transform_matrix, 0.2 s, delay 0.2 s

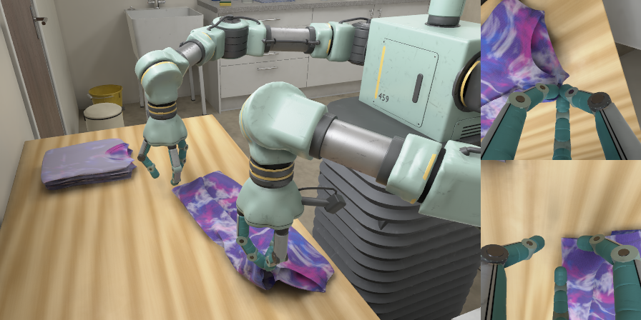R 614 -135 54, 0 -4 -100, -93 37 -1, 47, tips 0 -32 147, 27 16 147, -27 15 147. L 535 238 89, 0 0 -100, 0 100 0, 0, tips 0 6 148, 8 -7 147, -7 0 146. Base. Camera 731 632 509, -31 -82 -49, -93 36 0
right matrix: -0.370 -0.929 -0.002 0.614 -0.928 0.370 -0.039 -0.135 0.037 -0.013 -0.999 0.054; gripper: 0.047; thumb: 0.000 -0.032 0.147; index: 0.027 0.016 0.147; middle: -0.027 0.015 0.147
left matrix: -1.000 -0.003 0.002 0.535 -0.003 1.000 -0.002 0.238 -0.002 -0.002 -1.000 0.089; gripper: 0.000; thumb: 0.000 0.006 0.148; index: 0.008 -0.007 0.147; middle: -0.007 0.000 0.146
base: 0.000 0.000 0.000

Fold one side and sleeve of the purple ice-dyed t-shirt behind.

right matrix: -0.050 -0.999 0.005 0.619 -0.999 0.050 -0.015 -0.117 0.014 -0.006 -1.000 0.054; gripper: 0.048; middle: -0.028 0.016 0.147
left gripper: 0.025; thumb: 0.000 -0.017 0.132; index: -0.019 0.011 0.125; middle: 0.019 0.011 0.126
